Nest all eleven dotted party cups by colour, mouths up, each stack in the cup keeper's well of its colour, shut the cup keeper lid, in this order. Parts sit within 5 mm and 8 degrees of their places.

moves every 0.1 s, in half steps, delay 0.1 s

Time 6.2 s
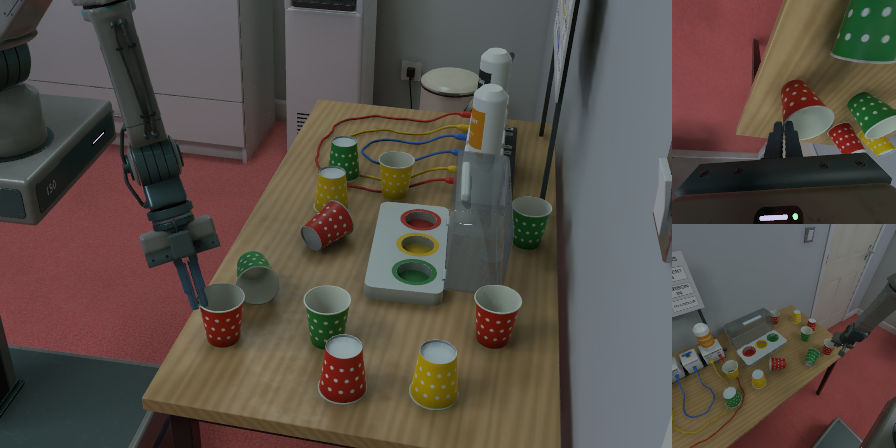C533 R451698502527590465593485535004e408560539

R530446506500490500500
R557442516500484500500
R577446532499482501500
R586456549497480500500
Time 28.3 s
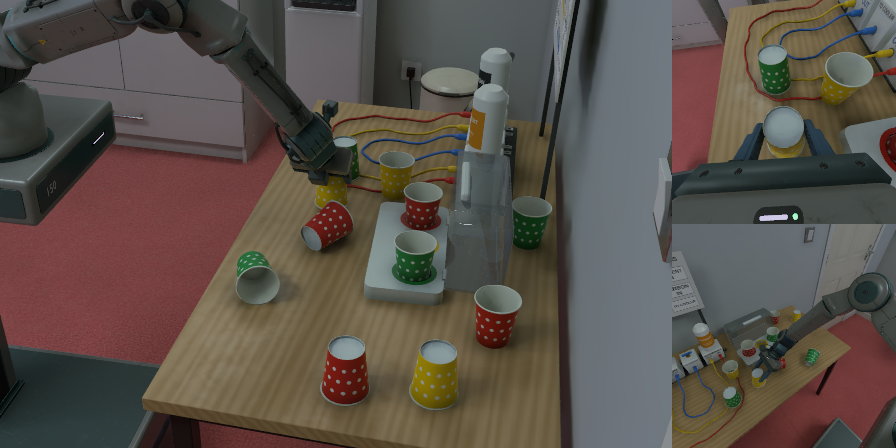C533 R500698611518572567597500474056e436587551

R494478497465492508500
R491480497465492508497
R486486498465492508500
R482496502463492507500
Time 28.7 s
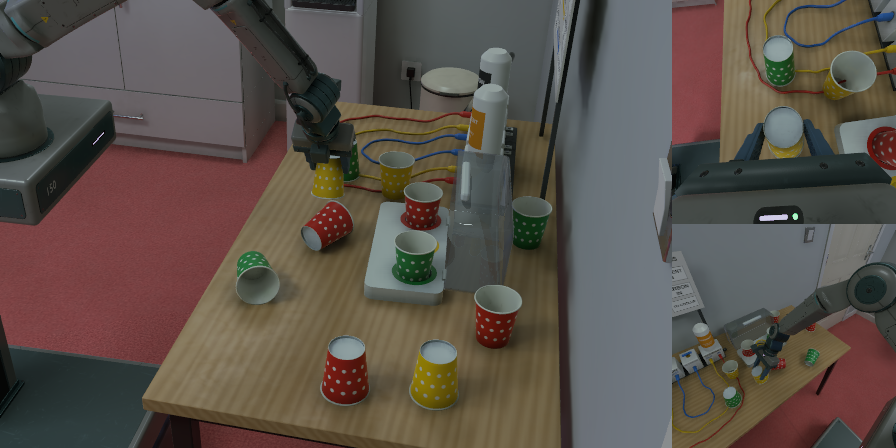C533 R499693610510587549598500480054e434576570

R479504505463490507500
R482510505463490507500
R483514503463492507497
R482516505463492504500
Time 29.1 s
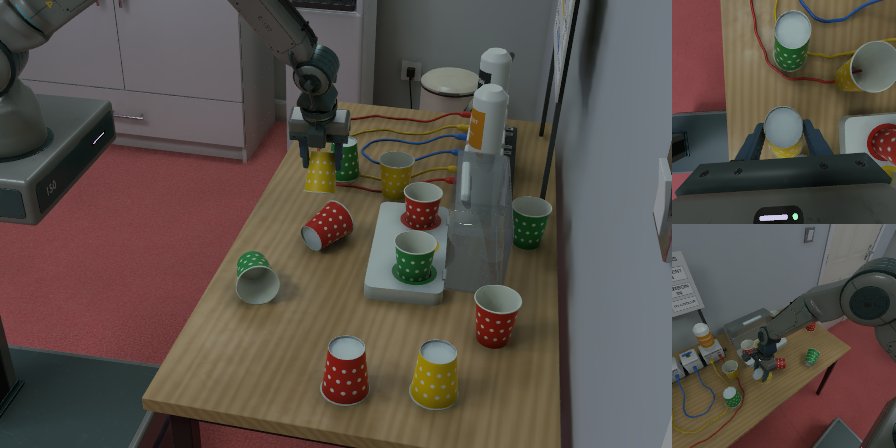C533 R495693610503597525599500487053e431572589

R482518505463492504500
R483518503463492504500
R486518503463490504500
R484518502463490501500
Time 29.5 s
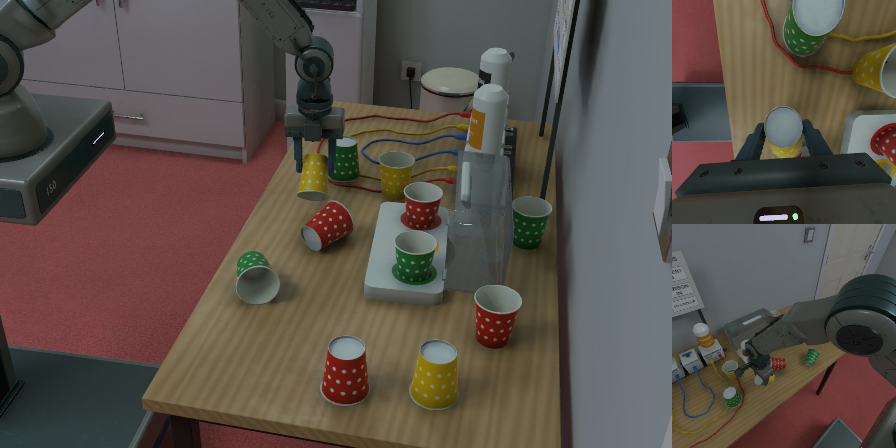C533 R491697611499600495600500494052e428576612

R484518499463492501497
R486520498463492501500
R489520497463490501500
R487520496463490501500
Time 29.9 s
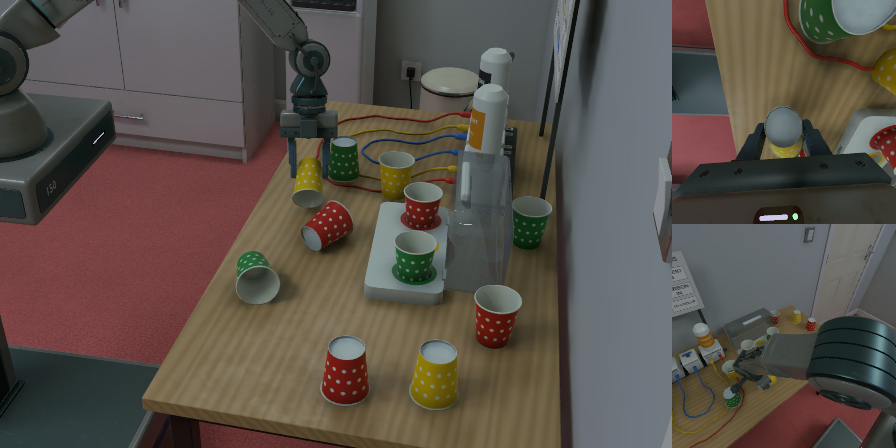C533 R488700610500596472600500500052e425582625

R489518495463492498500
R487518493463492498500
R488518492463490498500
R491518492463490498500
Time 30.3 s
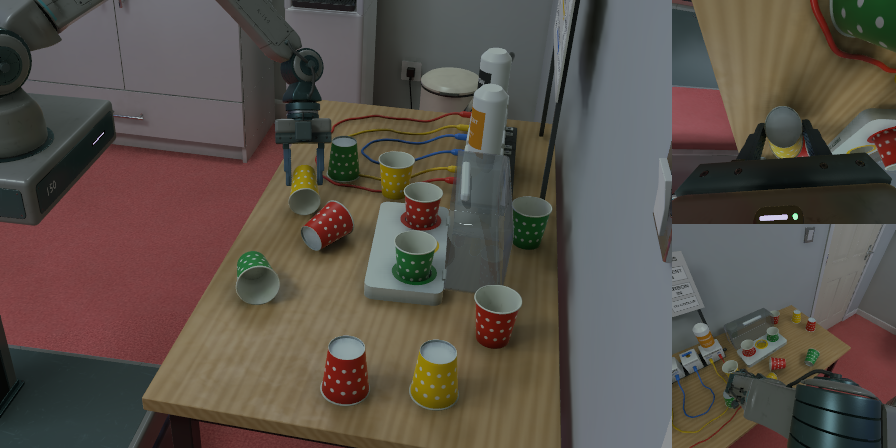C533 R485704609503585447600500506051e420593640

R491518489465492497500
R491518489466492495500
R494512492473494496500
R496508496483496498527
